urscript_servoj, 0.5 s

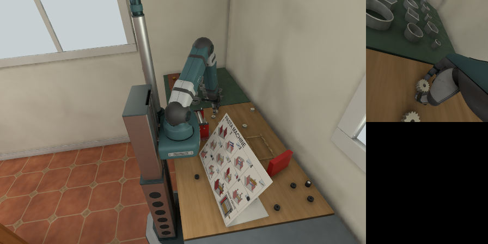R joints -59 49 114 -20 0, 324 463 15, 0 0 -100, 52 86 0, 22, tips 15 21 124, 16 73 125, 6 44 74. Torso joints 732. Base. Camera 89 -711 865, -1 78 -62, 100 -5 -8
servoj([-1.0245, 0.8505, 1.9966, -0.3532, -0.0047])
rq_move(196)
set_thumb([0.015, 0.021, 0.124])
set_index([0.016, 0.073, 0.125])
set_middle([0.006, 0.044, 0.074])
set_torso([0.732])
set_base([0.000, 0.000, 0.0000])

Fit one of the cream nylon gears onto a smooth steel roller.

rq_move(227)
set_thumb([0.015, 0.029, 0.124])
set_index([0.016, 0.064, 0.125])
set_base([0.000, 0.000, 0.0001])
